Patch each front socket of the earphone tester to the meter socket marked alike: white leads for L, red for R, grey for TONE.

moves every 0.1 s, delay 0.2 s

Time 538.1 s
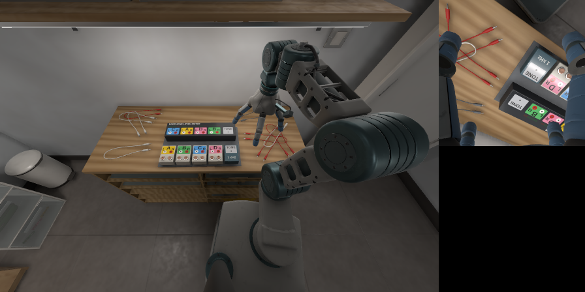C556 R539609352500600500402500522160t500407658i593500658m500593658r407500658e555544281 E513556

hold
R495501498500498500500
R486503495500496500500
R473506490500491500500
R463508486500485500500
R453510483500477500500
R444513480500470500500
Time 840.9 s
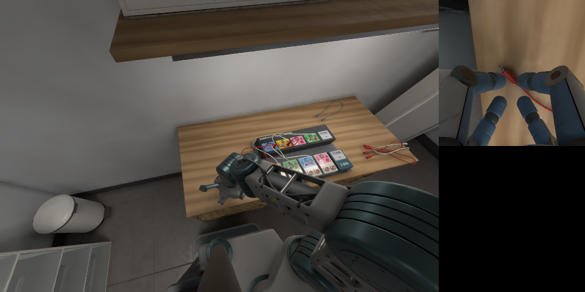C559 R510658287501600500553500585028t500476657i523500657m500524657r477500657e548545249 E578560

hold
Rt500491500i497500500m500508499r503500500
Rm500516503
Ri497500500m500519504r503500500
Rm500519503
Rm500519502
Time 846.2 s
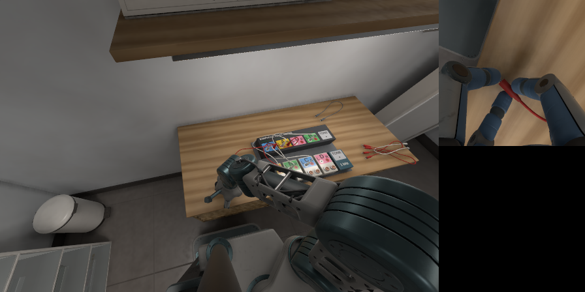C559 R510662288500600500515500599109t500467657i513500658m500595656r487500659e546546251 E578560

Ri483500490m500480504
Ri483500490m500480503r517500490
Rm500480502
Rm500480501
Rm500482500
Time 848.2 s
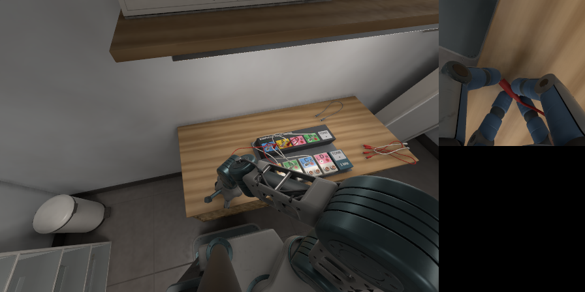C559 R510662288500600500515500599037t500467657i512500658m500523660r488500658e546546251 E578560

Ri483500490m500488496r517500490
Rm500484494r517500490
Ri483500490
hold
hold
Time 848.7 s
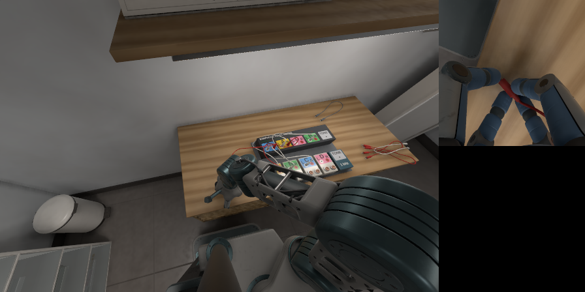C559 R510662288500600500515500599033t500467657i512500658m500519660r488500658e546546251 E578560

hold
Rt500514501i492500496r508500496
Rt500512502i488500494r513500494
Rt500514501i484500492r515500493
Rt500510499i483500491r516500492
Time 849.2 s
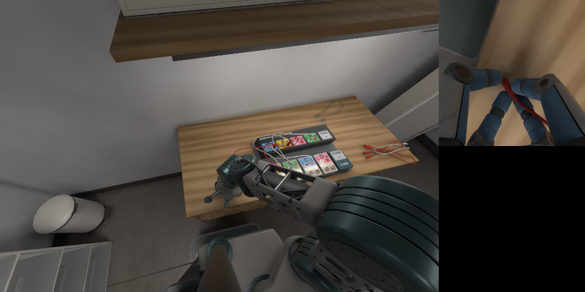C559 R510662288500600500515500599021t500473658i512500658m500514658r487500658e546546251 E578560

Rt500508498i483500490r517500490
Rt500511496
Rt500515494
hold
Rt500505498i493500497r507500497
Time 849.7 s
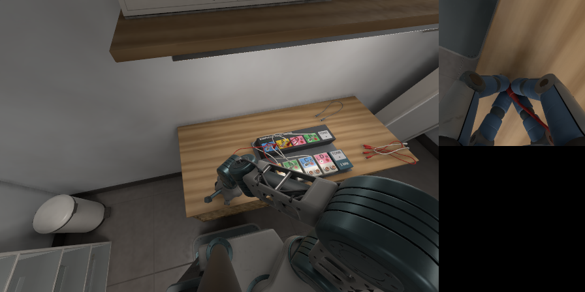C559 R510662288500600499515501599012t500483659i512500658m500514658r488500658e546546251 E578560

Rt500507496i489500495r511500495
Rt500509494i485500492r515500492
Rt500512492i483500491r517500491
Rt500514491i483500490r517500490
Rt500512494i481500489m500482490r519500489
Rt500521488i466500475m500466476r534500475
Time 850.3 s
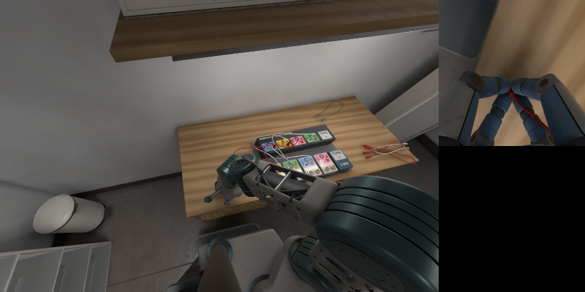C559 R510662288500600499515501599010t500485657i512500658m500514658r488500658e546546251 E578560

Rt500530480i455500460m500455461r545500460
hold
Ri456500461r544500461
Rm500457463
R500500501
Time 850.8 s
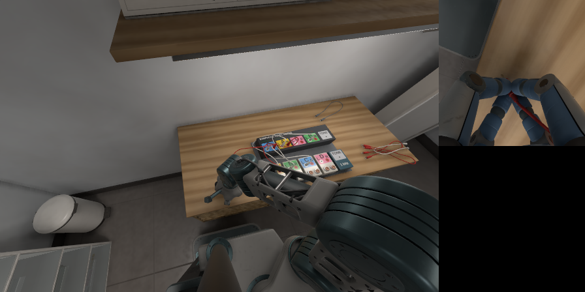C559 R510661287500600499515501599006t500487656i511500658m500512657r489500658e546546251 E578560

R500497501
R500493500
R500488500
R500485500
R500484500
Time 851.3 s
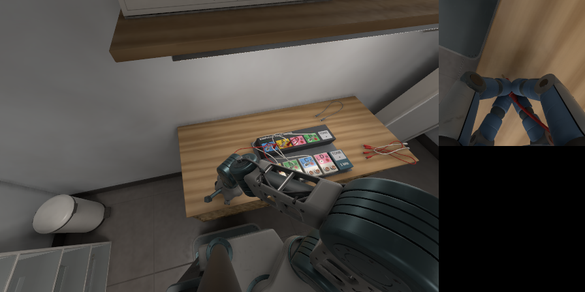C559 R510659287500600499515501599006t500487656i511500658m500512657r489500658e547546250 E578560

R500484500
R500484500
R500488500
R500494500
hold
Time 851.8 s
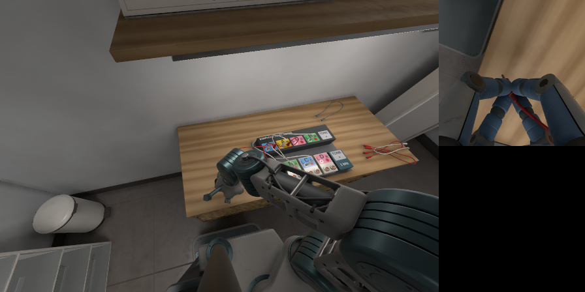C559 R510651288500600500515500599006t500487656i511500658m500512657r489500658e550544246 E578560

hold
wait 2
R509495502501498501500
R519489505501495502500
R531483509501493503500
R537479511502490504500
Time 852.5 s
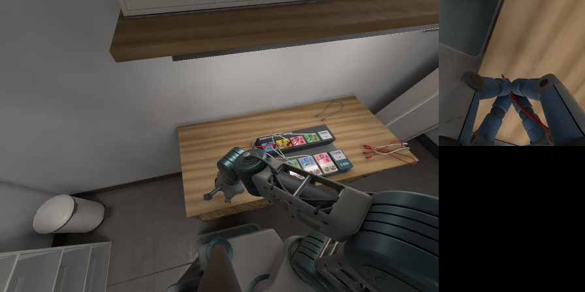C560 R511650288500600500514500599006t500487656i511500658m500512657r489500658e552544245 E578560

R542476513503488506500
R545475513504486506500
R546476514505484506500
R546478514506482507500
R547482514507482507500
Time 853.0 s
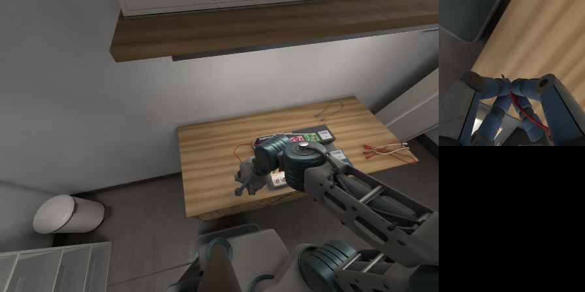C559 R530639294491599504495496600006t500487656i511500658m500512657r489500658e566542234 E578560

R549486515507481507500
R550492515508481507500
R551496516509481507500
R551499515510481506500
R552500515511481506500
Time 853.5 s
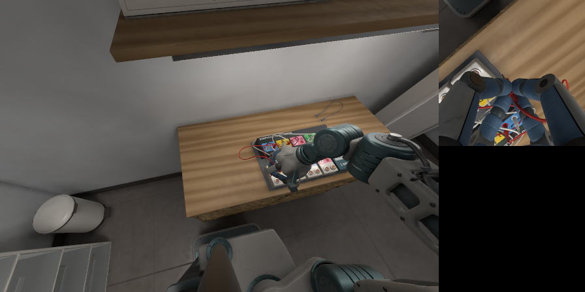C559 R555630302476596510464481591006t500487656i511500658m500512657r489500658e576542229 E578560

R552501516511482506500
R552501516511483506500
R551501516511484505500
R551501516512485505500
R551501516511486504500
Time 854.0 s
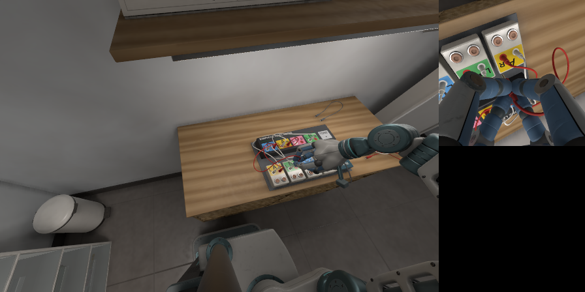C559 R582630310460590517440460569006t500487656i511500658m500512657r489500658e591548237 E578560

R549504516510487504500
R543514514509489503500
R536524512507492502500
R522530508505495502500e516524515
R508533504e504507505
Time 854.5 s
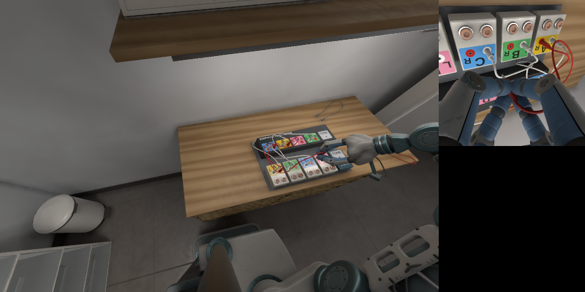C560 R607632318449583522429445543006t500487656i511500658m500512657r489500658e612565251 E578560

R500528501e500500498
R500521499e500500497
R500512500
R499504501500500499500
hold
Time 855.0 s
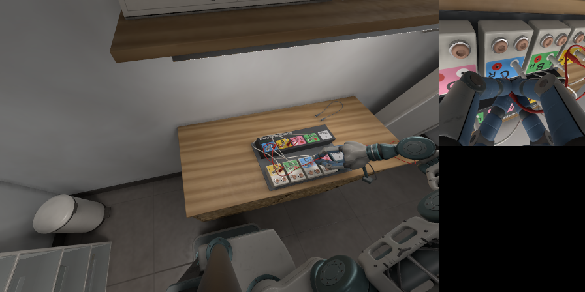C559 R613647320446581524428441537006t500487656i511500658m500512657r489500658e617572255 E578560

hold
hold
hold
R500501499
R500502499
R500504499
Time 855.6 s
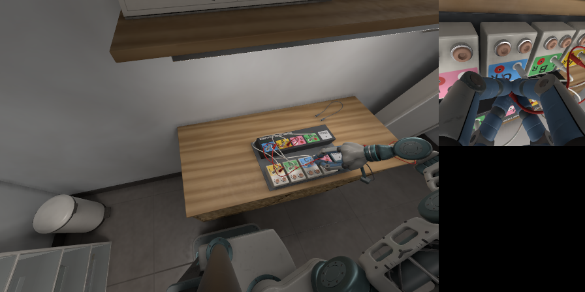C559 R613648320447581524427442537006t500487656i511500658m500512657r489500658e617571254 E578560

R500505500
R500505500
R500505500
R500505500
R500505500
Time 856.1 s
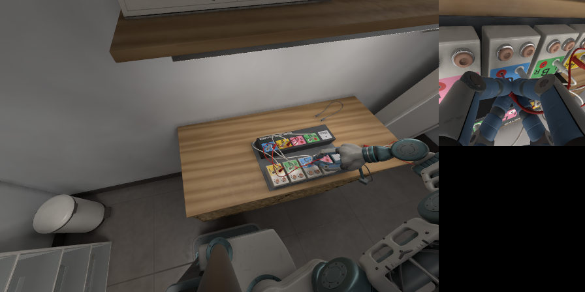C559 R613650319447581524428442537006t500487656i511500658m500512657r489500658e617572254 E578560

R500505500
R500505500
R500506500
R499507500
R500508500500500500500
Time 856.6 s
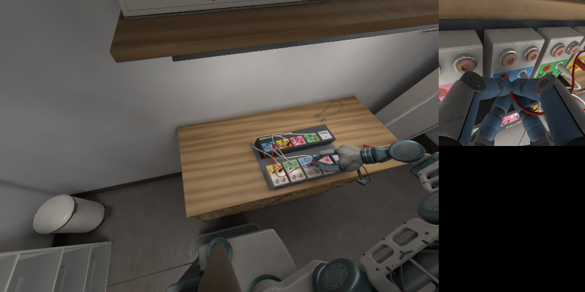C559 R613652320447581524427442537005t500488656i511500658m500512657r489500658e617573254 E578560

R500509500
R500509500
R500508500
hold
hold
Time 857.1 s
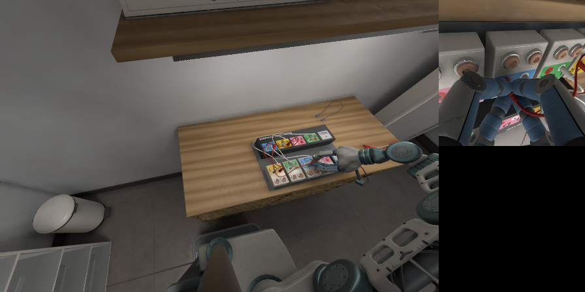C559 R614654320447581524427442536006t500488655i511500658m500512657r489500658e618573255 E578560

R500505500
R500503500
R500501500
R500500500
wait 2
Rt500525483i460500466m500461467r540500466
Rt500512492i478500483m500478484r522500483
Rt500495500i502500497m500502497r498500497
R500500500t500489502i512500500m500511500r488500500
Rt500489503i513500501m500512501r487500501
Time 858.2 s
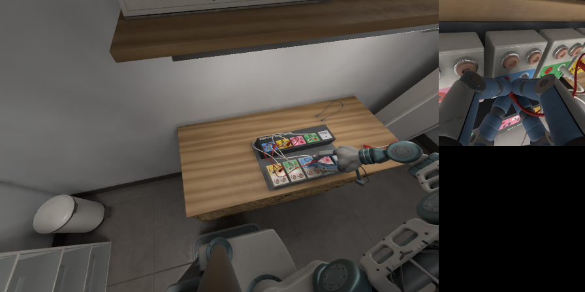C559 R613654320447582524427442537006t500487656i512500658m500512657r488500658e617573254 E578560

Rt500490502i512500501m500511501r488500501
Rt500497501i505500501m500505501r495500501
Ri501500500m500501500r499500500
Ri498500500m500499500r502500500
R500500500
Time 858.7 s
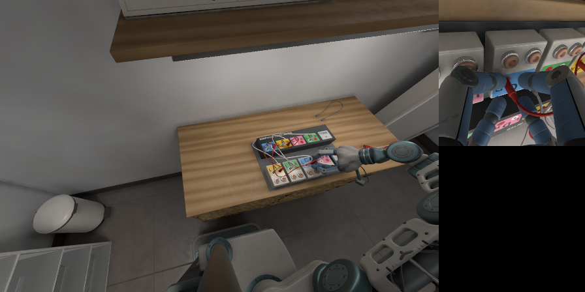C559 R613654320447581524427442537029t500477657i525500658m500525657r475500658e617573254 E578560

R500494500i499500500m500499500r501500500
R500485500
R500472500
R499460500t500501499
R499459500495505496500
R498467500486513489500
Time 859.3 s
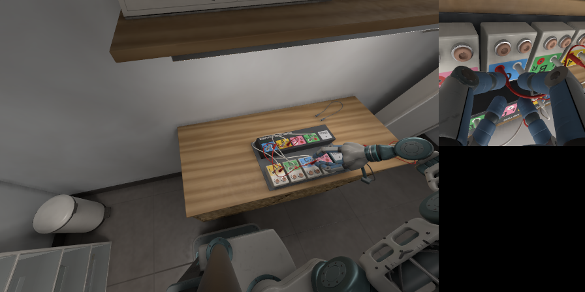C559 R613645320447582524427442537029t500476658i523500658m500524657r477500658e617571254 E578560

R496476501480521483500
R496482502479526479500
R497485501481527477500
R498487500485524479500
R498488500488521481500
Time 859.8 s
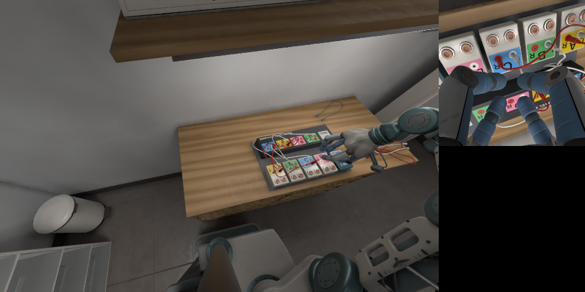C559 R613631320476596512435475571028t500477657i523500658m500524657r477500658e602557253 E578560

R499491499492514487500e478497503
Re490500501
hold
R500501500500500499500
hold
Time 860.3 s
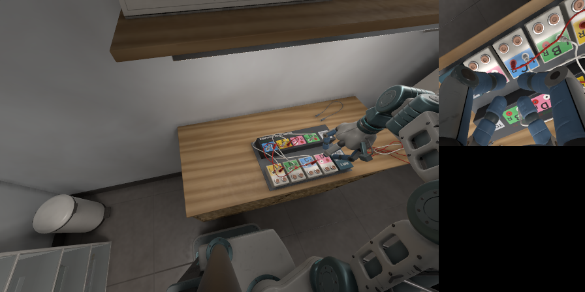C559 R613627319499600500452499588028t500477657i523500658m500524657r477500658e588552253 E578560

hold
R500500498500519500500t500491500i509500500m500509500r491500500
R499499497500539500500t500479500i521500500m500521500r479500500
R499499497500548500500t500469500i531500500m500531500r469500500
R499500497500548500500t500464500i537500500m500537500r463500500
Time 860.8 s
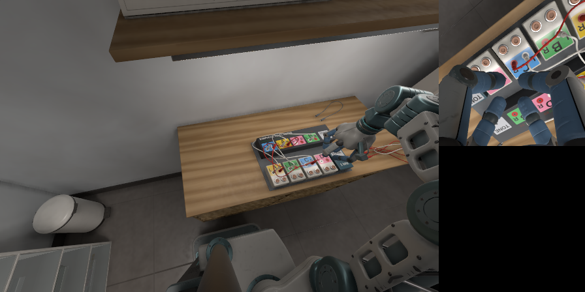C559 R613627319500600500469500595036t500472657i527500658m500527657r473500658e587552252 E578560

R499500497500548500500t500462500i539500500m500539500r461500500
R499500497500548500500t500463500i540500499m500540499r460500499
R500500497500548500500t500473500m500528500
R500500497500548500500i518500499m500518499r482500499
R499500497500548500500t500495499i508500499r492500499
